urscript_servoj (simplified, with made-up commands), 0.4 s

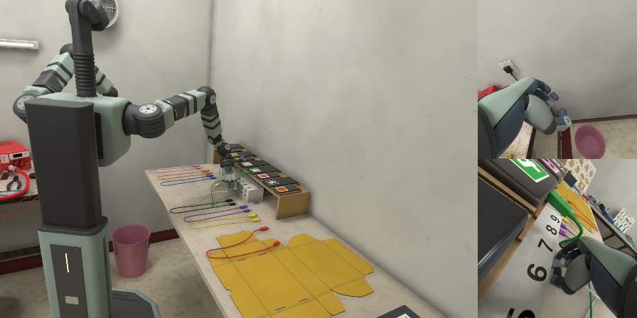R joints 111 31 -6 89 46 -33 116, 311 -518 21, 2 -15 -99, -96 -27 2, 1, tips 7 30 89, 16 49 92, 6 38 53, -8 36 47. L joints 135 -3 25 104 40 9 71, 595 136 201, 41 -29 -87, -57 -82 0, 11, tips 15 -23 90, 14 -56 91, 6 -36 62, -8 -34 55. Torso joints 747. Base. Camera -1002 -581 647, 94 4 -33, 7 -99 8
right: servoj([1.9406, 0.5450, -0.1078, 1.5582, 0.8001, -0.5833, 2.0193])
right: rq_move(252)
right: set_thumb([0.007, 0.030, 0.089])
right: set_index([0.016, 0.049, 0.092])
right: set_middle([0.006, 0.038, 0.053])
right: set_ring([-0.008, 0.036, 0.047])
left: servoj([2.3603, -0.0605, 0.4328, 1.8145, 0.7065, 0.1541, 1.2404])
left: rq_move(221)
left: set_thumb([0.015, -0.023, 0.090])
left: set_index([0.014, -0.056, 0.091])
left: set_middle([0.006, -0.036, 0.062])
left: set_ring([-0.008, -0.034, 0.055])
set_torso([0.747])
set_base([0.000, 0.000, 0.0000])

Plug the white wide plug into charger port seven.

right: servoj([1.9253, 0.5393, -0.1102, 1.5186, 0.7961, -0.6012, 2.0034])
right: rq_move(255)
right: set_thumb([0.018, 0.052, 0.074])
right: set_index([0.021, 0.026, 0.074])
right: set_ring([-0.008, 0.036, 0.048])
left: servoj([2.3563, -0.0638, 0.4330, 1.8067, 0.7070, 0.1500, 1.2386])
left: rq_move(220)
left: set_thumb([0.015, -0.022, 0.090])
left: set_index([0.015, -0.056, 0.091])
left: set_ring([-0.008, -0.033, 0.055])
